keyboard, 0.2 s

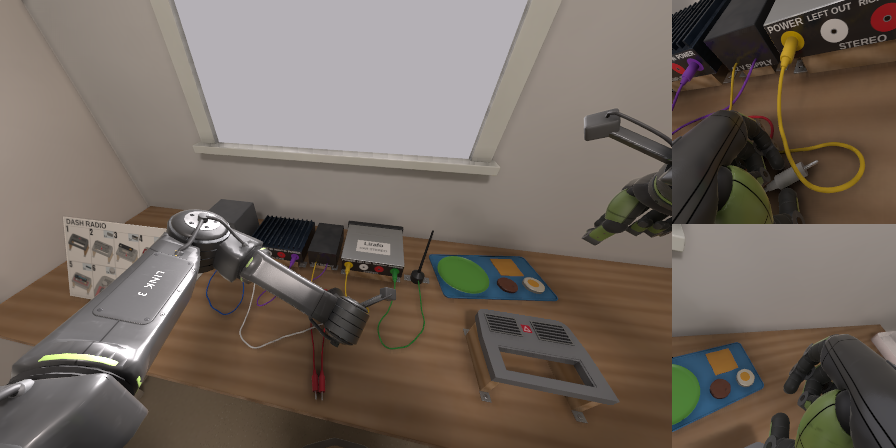R 420 239 280, 0 99 17, 82 -9 56, 10, tips 17 29 107, 17 65 108, 6 43 74, -10 40 66, -22 39 59. L 13 565 320, 13 99 6, 42 0 -91, 10, tips 18 -30 107, 18 -65 108, 6 -43 74, -10 -41 66, -21 -39 59. Base. Head 11 38. Camera 1272, 0 61 79, 100 0 0

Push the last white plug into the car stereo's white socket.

L> x7 thumb 0 -5 0 index 0 5 0
